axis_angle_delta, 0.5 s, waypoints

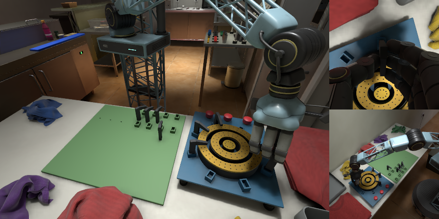R 481 859 149, 10 16 -98, 97 -24 6, 5, tips 0 -17 176, 30 12 179, 0 12 178, -30 12 178. Camera 889 744 533, -70 -39 -60, -47 88 -3

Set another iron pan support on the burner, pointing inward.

position: 0.0 -0.1 -1.3; rotation: 0.01 -0.83 -0.55 0.3; gripper: 0.0; thumb: 0.0 1.4 -0.6; index: 0.0 -1.0 -0.4; middle: 0.0 -0.8 -0.4; ring: 0.0 -0.9 -0.3
